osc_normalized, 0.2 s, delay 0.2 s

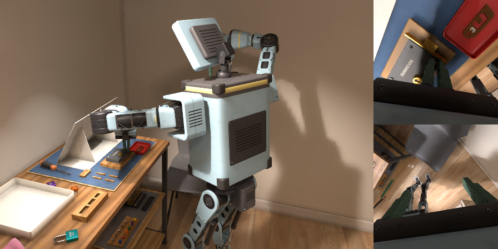R 436 -362 1259, 0 0 -100, 0 -100 0, 110. L 436 295 917, 1 0 -100, -53 -85 -1, 8. Base. Camera -921 972 1728, 71 -58 -40, -62 -79 3

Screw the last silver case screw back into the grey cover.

[0.000, 0.000, 0.000, 0.000, 0.000, 0.000, -1.00, -0.001, -0.004, 0.000, 0.005, -0.002, 0.003, 0.58, 0.000, 0.000, 0.000]
